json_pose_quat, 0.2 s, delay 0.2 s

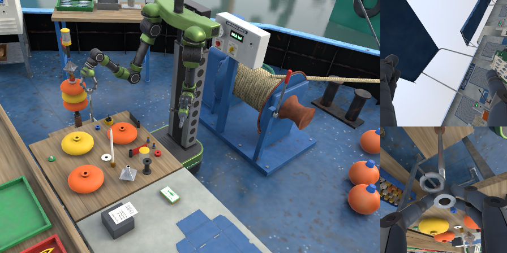R 599 -190 927, 17 37 -91, -90 44 1, 22, tips 0 -20 144, 12 18 145, -12 21 146. L 402 524 1099, 59 55 58, 43 40 -81, 126, tips 0 75 145, 12 -74 147, -12 -74 147. Base. Camera 1408 1574 2178, -56 -54 -63, -75 66 10
{"right": {"position": [0.599, -0.190, 0.927], "rotation": [0.175, -0.518, 0.829, 0.114], "gripper": 0.022, "thumb": [0.000, -0.020, 0.144], "index": [0.012, 0.018, 0.145], "middle": [-0.012, 0.021, 0.146]}, "left": {"position": [0.402, 0.524, 1.099], "rotation": [0.817, -0.418, 0.182, -0.354], "gripper": 0.126, "thumb": [0.000, 0.075, 0.145], "index": [0.012, -0.074, 0.147], "middle": [-0.012, -0.074, 0.147]}, "base": [0.000, 0.000, 0.000]}

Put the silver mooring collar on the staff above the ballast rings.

{"right": {"position": [0.601, -0.190, 0.904], "rotation": [0.147, -0.517, 0.837, 0.102], "gripper": 0.008, "thumb": [0.000, 0.005, 0.133], "index": [0.012, -0.005, 0.134], "middle": [-0.012, -0.005, 0.135]}}
